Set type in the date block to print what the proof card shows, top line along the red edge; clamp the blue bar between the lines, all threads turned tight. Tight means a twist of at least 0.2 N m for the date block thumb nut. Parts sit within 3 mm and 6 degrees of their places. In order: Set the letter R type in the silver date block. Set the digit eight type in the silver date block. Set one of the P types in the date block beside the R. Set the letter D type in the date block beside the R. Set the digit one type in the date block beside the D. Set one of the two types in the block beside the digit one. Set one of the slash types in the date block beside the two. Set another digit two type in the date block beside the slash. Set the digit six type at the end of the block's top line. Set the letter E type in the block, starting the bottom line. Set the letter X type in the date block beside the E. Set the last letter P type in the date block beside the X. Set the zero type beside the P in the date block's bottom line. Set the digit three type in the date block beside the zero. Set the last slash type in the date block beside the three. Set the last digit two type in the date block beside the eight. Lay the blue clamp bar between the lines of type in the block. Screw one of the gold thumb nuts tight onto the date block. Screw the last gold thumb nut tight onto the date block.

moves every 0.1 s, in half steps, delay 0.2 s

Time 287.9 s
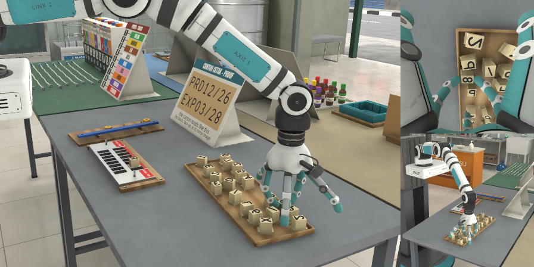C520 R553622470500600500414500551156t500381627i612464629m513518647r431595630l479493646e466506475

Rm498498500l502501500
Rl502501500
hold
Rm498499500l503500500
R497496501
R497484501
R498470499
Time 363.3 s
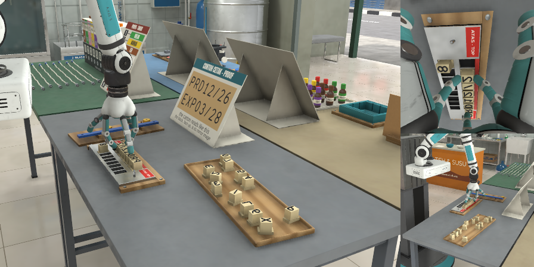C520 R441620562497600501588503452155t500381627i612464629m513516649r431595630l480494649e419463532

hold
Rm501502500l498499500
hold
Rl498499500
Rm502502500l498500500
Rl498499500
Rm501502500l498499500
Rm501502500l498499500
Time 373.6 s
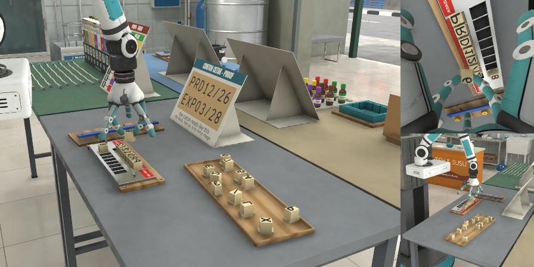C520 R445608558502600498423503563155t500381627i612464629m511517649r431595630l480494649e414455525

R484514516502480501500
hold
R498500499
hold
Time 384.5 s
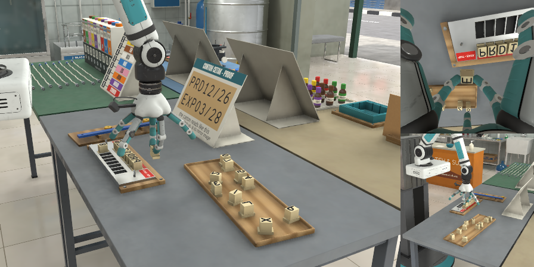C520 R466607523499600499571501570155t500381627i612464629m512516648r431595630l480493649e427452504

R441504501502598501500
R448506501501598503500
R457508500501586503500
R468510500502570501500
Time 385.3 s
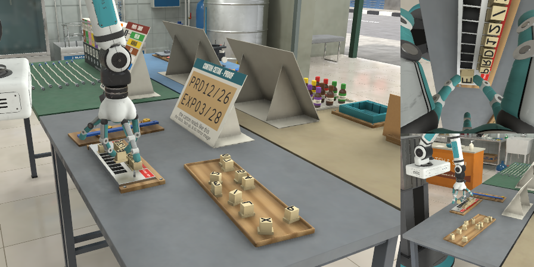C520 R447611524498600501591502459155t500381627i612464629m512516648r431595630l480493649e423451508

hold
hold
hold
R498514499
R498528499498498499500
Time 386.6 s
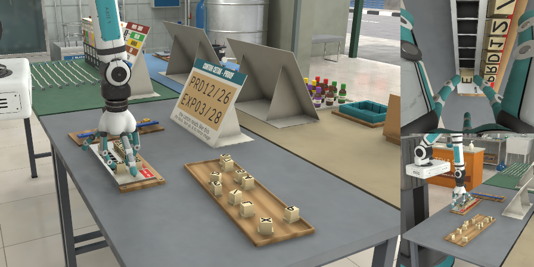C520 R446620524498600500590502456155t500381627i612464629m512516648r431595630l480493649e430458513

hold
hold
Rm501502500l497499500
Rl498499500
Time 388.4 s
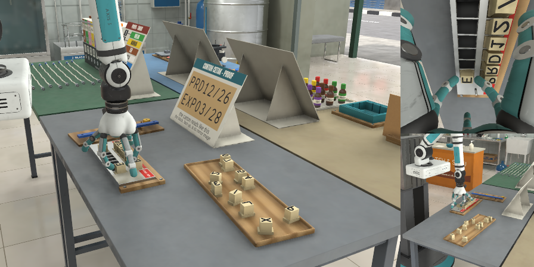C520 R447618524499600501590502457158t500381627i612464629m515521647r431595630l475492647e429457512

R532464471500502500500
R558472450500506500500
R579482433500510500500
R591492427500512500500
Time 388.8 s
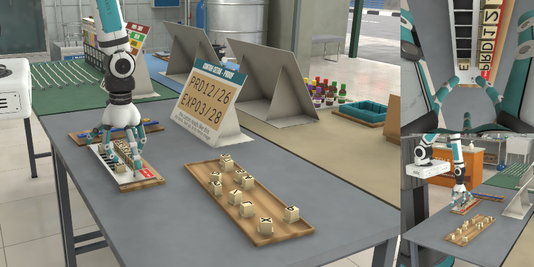C520 R454612519499600501589502455158t500381627i612464629m515521647r431595630l475492647e427453504

R594496426498514499500
R592498425498516499500
R592500425498516499500
R593500423498516499500
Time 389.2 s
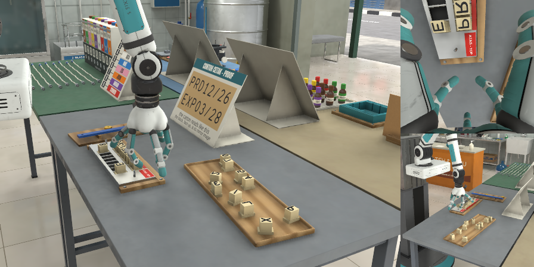C520 R474611503498600501584502446158t500381627i612464629m515521647r431595630l475492647e435455493

R593498423498518499500
R592498425498518499500
R593500428498516499500
R593500428499516497500
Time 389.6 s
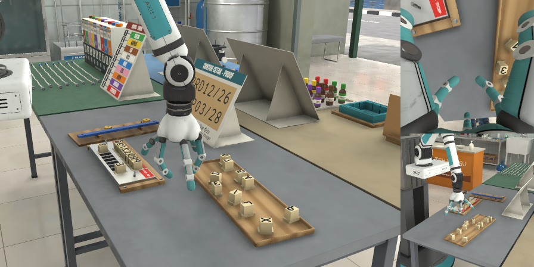C520 R495611486498600501576502435158t500381627i612464629m515521647r431595630l475492647e443462483

R592498425499518497500
R592498425498518499500
R591500427498516499500
R587502429498516499500
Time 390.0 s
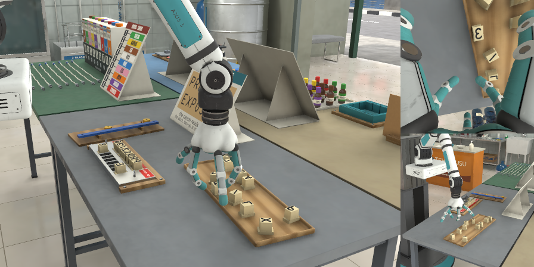C520 R516611470499600501567502426158t500381627i612464629m515521647r431595630l475492647e451471475

R582502433498516499500
R570508444498512496500
R553512458498510496500
R531514475
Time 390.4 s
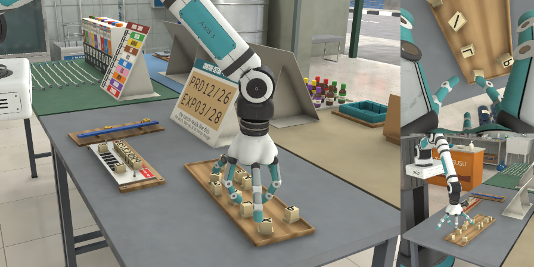C520 R534613456499600500559501419158t500381627i612464629m516521647r431595630l475492647e458484468

R515512488500504500500
R505506496
hold
R497498501499500497500
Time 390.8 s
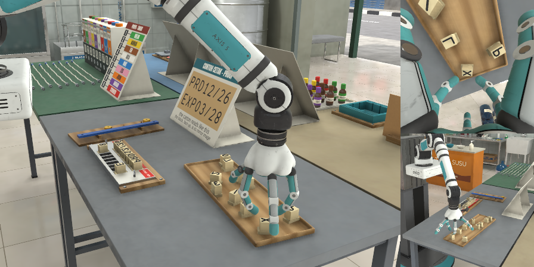C520 R539616452499600500555501417158t500381627i612464629m516521647r431595630l475492647e460490466

hold
hold
hold
hold
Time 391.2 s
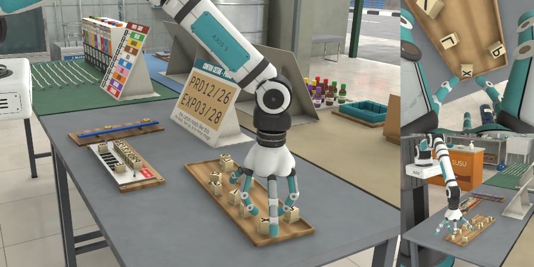C520 R539616452500600500555500417158t500381627i612464629m516521647r431595630l475492647e460489466

hold
R499498502
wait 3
R497514501
R496530502
R496530502
R497520501
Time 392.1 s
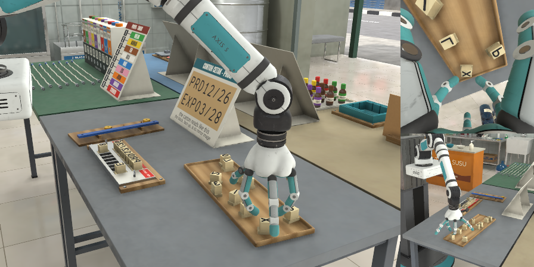C520 R539618453500600500555500417158t500381627i612464629m516521647r431595630l475492647e461492466

R498508499
hold
R497498501
hold
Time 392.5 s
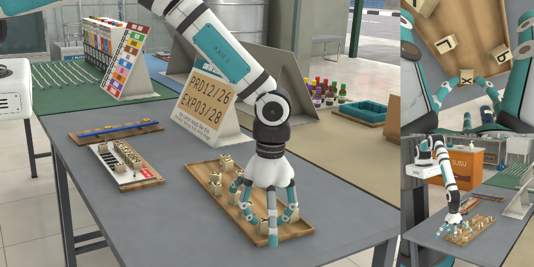C520 R539622453500600500555500417158t500381627i612464629m516521647r431595630l475492647e462494466

Rm498498500l502501500
hold
Rl502501500
Rm499498500l502501500
Rm499498500l502501500
Rm499498500l502501500
Rm498498500l502501500
Rl502501500
Rm498498500l502501500
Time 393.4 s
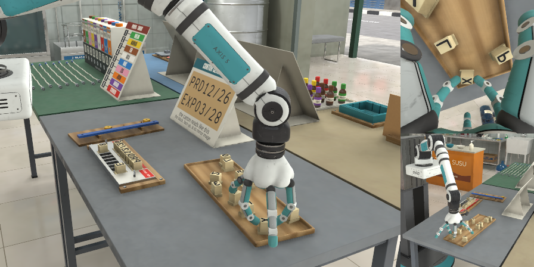C520 R539622453500600500556500417155t500381627i612464629m512517647r431595630l479493647e462493466

Rl502500500
Rm499498500l503500500
hold
Rm499498500
R497496501l502501500
R497484501
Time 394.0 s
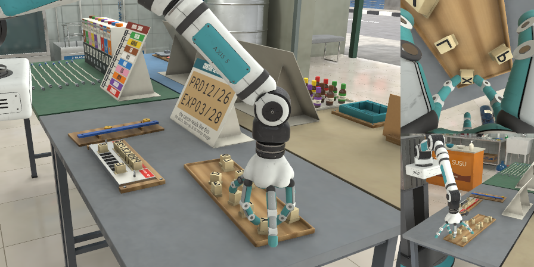C520 R539622453500600500556500417155t500381627i612464629m512516648r431595630l480493648e462493466

R498470499
R497452501
R492442504
R475448519500498500500
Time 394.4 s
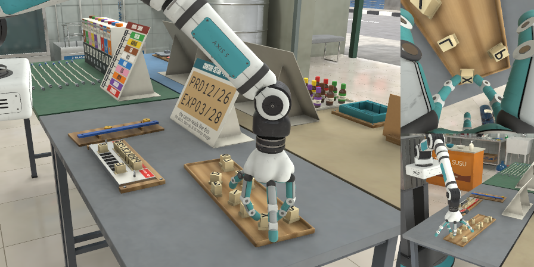C520 R539616453500600500556500417155t500381627i612464629m513516648r431595630l480493648e460489466

R452462538
R429476558500494500500
R413486571500490500500
R405492576501488503500
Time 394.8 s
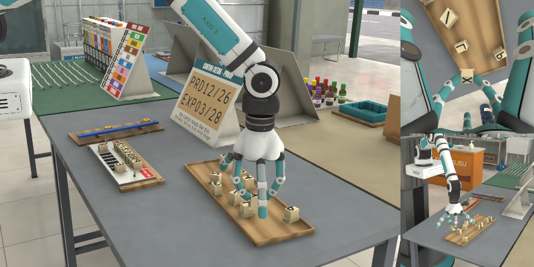C520 R529608460501600500557500418155t500381627i612464629m513516648r431595630l480493648e454476471

R404496577501486503500
R405498576502484501500
R405498576502484501500
R405498576502484501500
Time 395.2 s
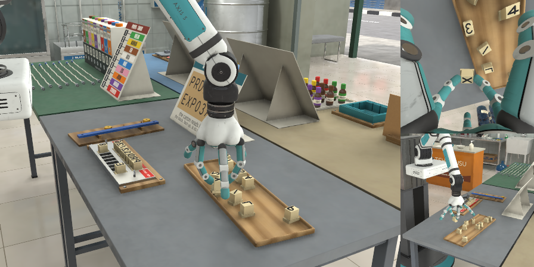C520 R509607477500600500566500425155t500381627i612464629m513516648r431595630l480493648e445464479

R405498576502484501500
R403498575502484501500
R403498575502482501500
R405500576501484503500
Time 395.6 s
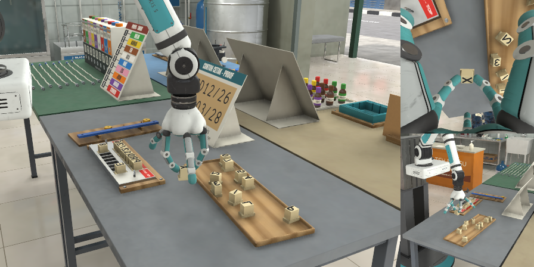C520 R488607494500600500574500433155t500381627i612464629m513516648r431595630l480493648e437456487

R405500576501484503500
R405498576502484501500
R406498574503484502500
R408500571503484502500
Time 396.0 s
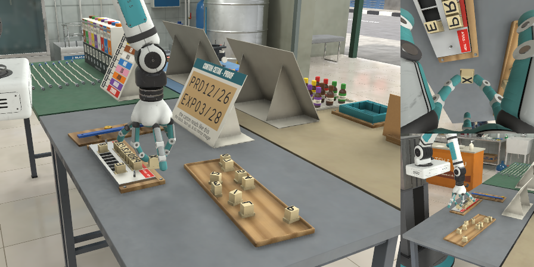C520 R467607511500600500582500443155t500381627i612464629m513516648r431595630l480493648e428451497

R413504567502486501500
R427508557502488501500
R444510544502490501500
R465514527502494501500
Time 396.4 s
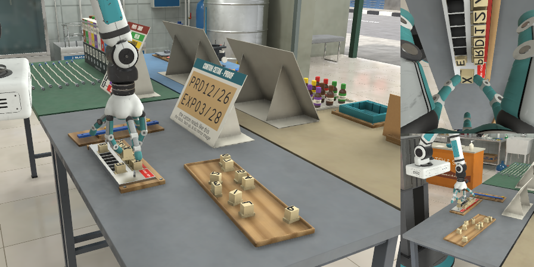C520 R449608526499600500588501452155t500381627i612464629m513516648r431595630l480493648e421450507

R484514513502496501500
R493508503
R498500499502500501500
R498498499
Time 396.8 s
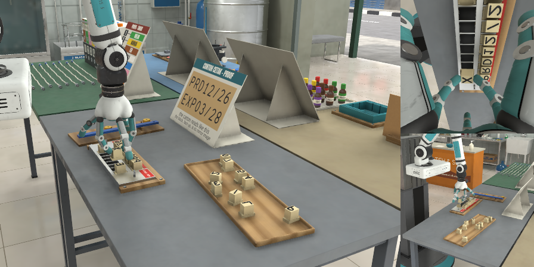C520 R444611530498600501590502456155t500381627i612464629m513516648r431595630l480493648e421451511

hold
hold
hold
hold
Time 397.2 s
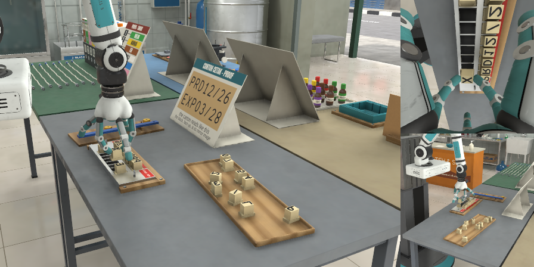C520 R443611530498600501590502455155t500381627i612464629m513516648r431595630l480493648e421451511

hold
R501498496
hold
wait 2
R498514499
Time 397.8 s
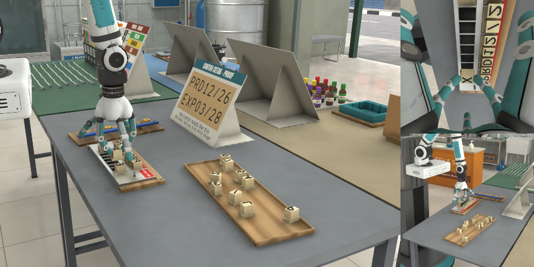C520 R444611529498600501589502455155t500381627i612464629m513516648r431595630l480493648e421451511

R498530499499498497500
R498532499
R499524497500500500500
R498516496
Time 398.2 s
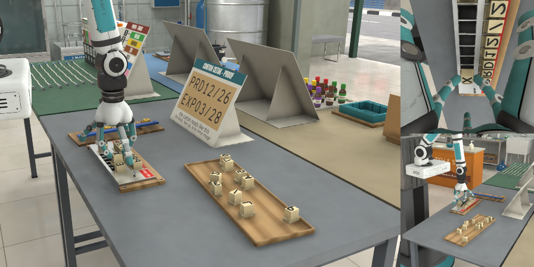C520 R444616530499600501590501456155t500381627i612464629m513516648r431595630l480493648e424455514

R498512496
R498510499
R499510497
hold
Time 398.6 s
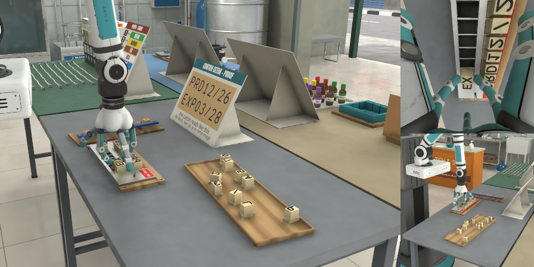C520 R444620530499600501590501456155t500381627i612464629m513516648r431595630l480493648e427457516

hold
hold
hold
Rm501502500l498499500
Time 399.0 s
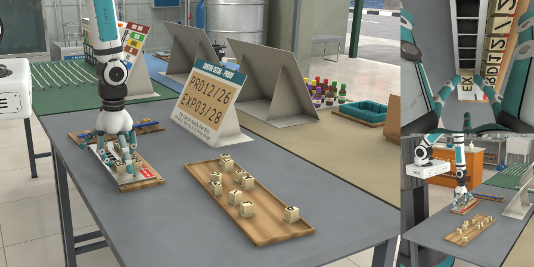C520 R444620529499600501590501456155t500381627i612464629m513516648r431595630l480493648e428458516

hold
Rl498499500
Rm501502500l498500500
Rm501502500l497500500
Rm501502500
Rm501502500
Rm501502500l498499500
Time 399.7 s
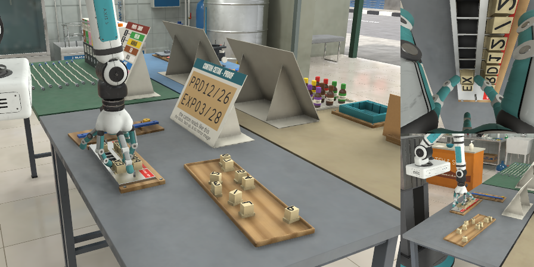C520 R444620529499600501590501456157t500381627i612464629m514519648r431595630l476492648e428458516

Rl498499500
Rm501502500
hold
Rm501502500l500500499
hold
R500496500
R500484500m502502500
R503472495
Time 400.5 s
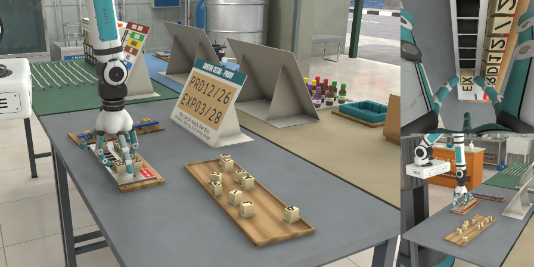C520 R444620530499600501590501456158t500381627i612464629m514520647r431595630l475492647e427458516

R521464483
R546464468
R576472452500498500500
R598484441m499499500
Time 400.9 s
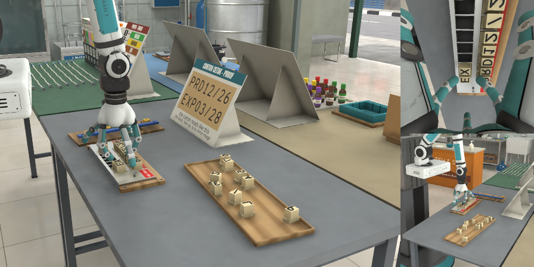C520 R449613527499600501590501456158t500381627i612464629m516522647r431595630l475492647e425453510

R607494435500498500500
R608498433498498499500
R608498433498498499500
R609500432498496499500
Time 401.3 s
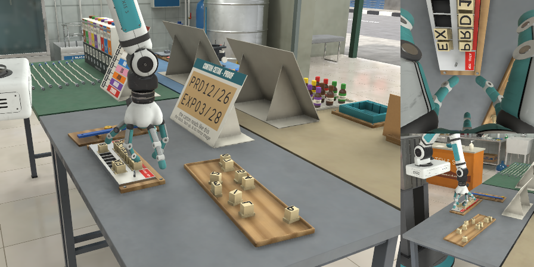C520 R475611512499600501591502458158t500381627i612464629m515521647r431595630l475492647e433456499

R609500432
R608500433499498497500
R610498434499498497500
R610498434498496499500
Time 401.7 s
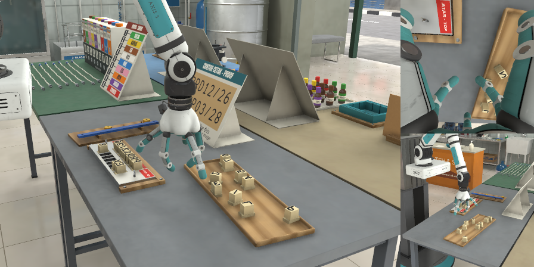C520 R496611499499600501591502460158t500381627i612464629m515521647r431595630l475492647e443462490

R607498435
R607498435499498497500
R608498433499498497500
R608500433499496497500
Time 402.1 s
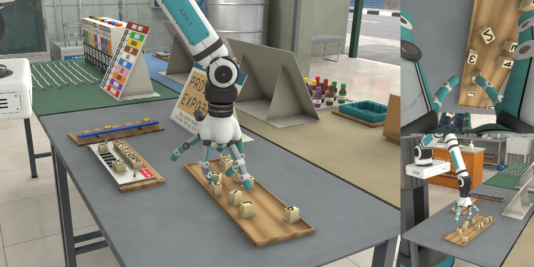C520 R520611485499600501592501462158t500381627i612464629m515521647r431595630l475492647e452473482

R606502437
R601502440498498499500
R585506449
R567512458499498497500
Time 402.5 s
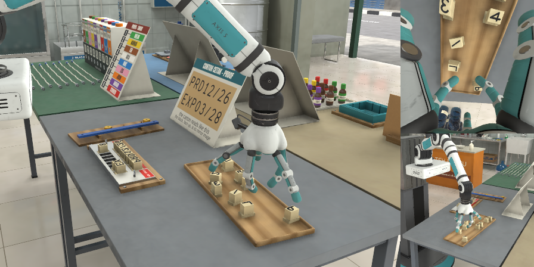C520 R544612471499600501593502464158t500381627i612464629m515521647r431595630l475492647e461490476

R541514475
R521514487
hold
R500500500
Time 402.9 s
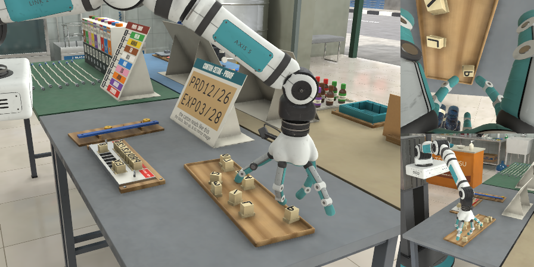C520 R554615465499600501594501465158t500381627i612464629m515521647r431595630l475492647e465503473

hold
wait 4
R498498503
hold
hold
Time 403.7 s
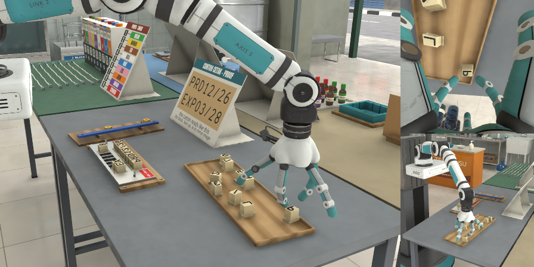C520 R554616465500600500594500465158t500381627i612464629m515521647r431595630l475492647e465503473

hold
R497514501
R497530501
R497530501
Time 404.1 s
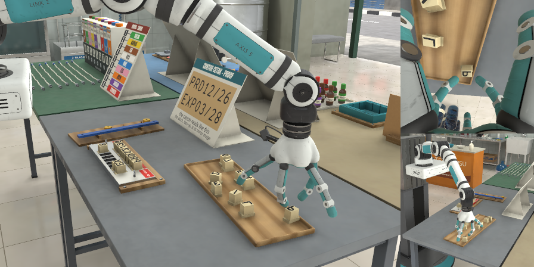C520 R554616465500600500594500465158t500381627i612464629m515521647r431595630l475492647e466504473

R499520502
R497508501
hold
hold
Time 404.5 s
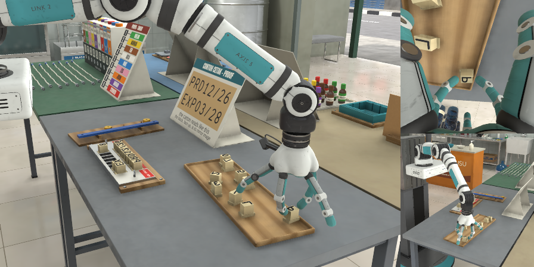C520 R554622465500600500594501465158t500381627i612464629m515521647r431595630l475492647e466508473

hold
Rm499498500l502501500
hold
Rl502501500
Rm498498500l502501500
Rl502501500
Rm498498500l502501500
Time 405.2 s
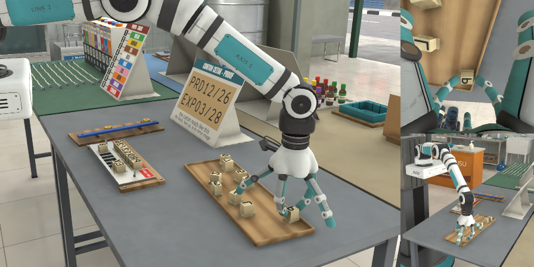C520 R554622465500600500594500465156t500381627i612464629m513518647r431595630l477493647e466508473

Rl502501500
Rm499498500l502501500
Rm499498500l502501500
Rm499498500l502501500
Rl502500500
Rm498498500l503500500
hold
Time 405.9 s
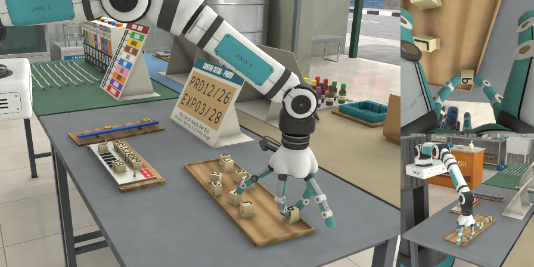C520 R554622465500600500594500465155t500381627i612464629m512516648r431595630l479493648e466508473

hold
Rl502501500
R498484499l502502500
R497468501
R497450501
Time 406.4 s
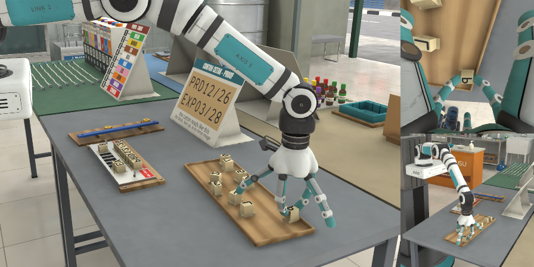C520 R554622465500600500594500465155t500381627i612464629m512516648r431595630l480493649e466507473

R491440506498498499500
R465446520500488500500
R436462537500476500500
R412478551500460500500
